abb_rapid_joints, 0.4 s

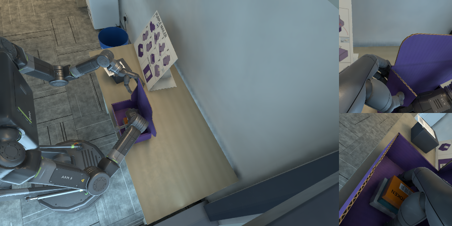R joints 40 18 -46 79 68 -71 -56, 461 -21 795, 5 3 -100, -1 100 3, 96, tips 14 -12 123, 21 105 125, 4 105 125, -13 106 122, -28 104 102. L joints 25 15 -13 105 45 -69 40, 513 67 951, 0 -75 -67, -100 0 0, 29, tips 15 -29 122, 21 -72 125, 4 -74 124, -12 -75 122, -27 -77 109. Torso joints 323. Base. Camera 316 -550 1862, 30 42 -86, 92 -37 14
T_ROB_R: MoveAbsJ [40.0,17.8,-46.2,79.4,67.9,-71.3,-55.9], vmax, fine, tool0;
T_ROB_R: g_MoveTo 96.0;
T_ROB_R: Set_thumb [14.5,-11.7,123.0];
T_ROB_R: Set_index [21.3,104.8,124.5];
T_ROB_R: Set_middle [3.9,104.6,125.0];
T_ROB_R: Set_ring [-12.7,105.7,121.8];
T_ROB_R: Set_little [-28.2,103.6,102.4];
T_ROB_L: MoveAbsJ [24.5,15.2,-13.4,104.8,45.3,-69.2,39.5], vmax, fine, tool0;
T_ROB_L: g_MoveTo 28.7;
T_ROB_L: Set_thumb [14.7,-29.2,122.4];
T_ROB_L: Set_index [21.2,-72.1,124.5];
T_ROB_L: Set_middle [4.1,-73.8,124.2];
T_ROB_L: Set_ring [-12.3,-74.6,122.1];
T_ROB_L: Set_little [-27.4,-76.6,109.3];
Set_torso [323.2];
Set_base [0.0,0.0,0.0];

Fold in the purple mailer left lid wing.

T_ROB_R: MoveAbsJ [39.7,17.3,-47.1,77.8,67.0,-71.0,-55.9], vmax, fine, tool0;
T_ROB_R: g_MoveTo 91.3;
T_ROB_R: Set_thumb [15.7,-8.6,124.0];
T_ROB_R: Set_index [21.3,105.3,124.6];
T_ROB_R: Set_middle [1.9,111.7,125.1];
T_ROB_R: Set_ring [-12.0,105.4,121.8];
T_ROB_R: Set_little [-28.1,103.7,102.3];
T_ROB_L: MoveAbsJ [24.5,13.7,-13.2,102.7,46.5,-67.0,38.8], vmax, fine, tool0;
T_ROB_L: g_MoveTo 0.0;
T_ROB_L: Set_thumb [17.6,-52.9,114.8];
T_ROB_L: Set_index [20.1,-50.4,119.0];
T_ROB_L: Set_middle [4.1,-61.1,122.2];
T_ROB_L: Set_ring [-12.2,-66.4,121.3];
T_ROB_L: Set_little [-27.3,-68.3,109.3];
Set_base [0.1,-0.1,0.0];
